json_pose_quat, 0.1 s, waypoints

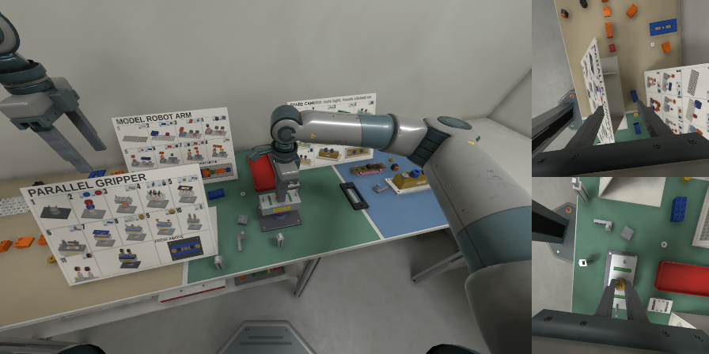R 522 -46 125, 0 -1 -100, 98 21 0, 21. L 501 439 307, 0 0 -100, 98 21 0, 76. Base. Head 0 46. Camera 136 2 612, 69 0 -72, 0 -100 0
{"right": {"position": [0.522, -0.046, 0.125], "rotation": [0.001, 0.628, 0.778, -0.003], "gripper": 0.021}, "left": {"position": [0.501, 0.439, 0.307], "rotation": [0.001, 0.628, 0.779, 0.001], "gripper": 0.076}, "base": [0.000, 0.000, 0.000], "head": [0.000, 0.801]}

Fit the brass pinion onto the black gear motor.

{"right": {"position": [0.521, -0.046, 0.117], "rotation": [0.001, 0.628, 0.778, -0.002], "gripper": 0.000}, "left": {"position": [0.501, 0.439, 0.306], "rotation": [0.000, 0.627, 0.779, 0.002]}, "head": [-0.012, 0.804]}
